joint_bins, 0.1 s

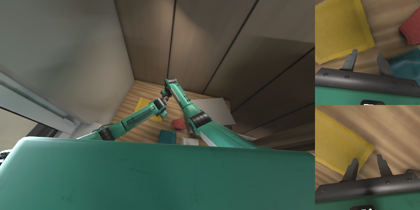R joints 40 -5 -28 46 21 -79 -6, 684 -40 921, 2 13 -99, 48 -87 -10, 45. L joints 25 9 -56 86 18 -87 11, 516 5 925, 17 -1 -99, -67 -74 -11, 49. Torso joints 927. Base. Head 3 58. Camera 125 4 1703, 53 3 -85, 5 -100 0

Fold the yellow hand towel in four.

128 128 128 126 128 129 128 105 128 128 128 127 128 129 128 113 128 128 128 128 128 128
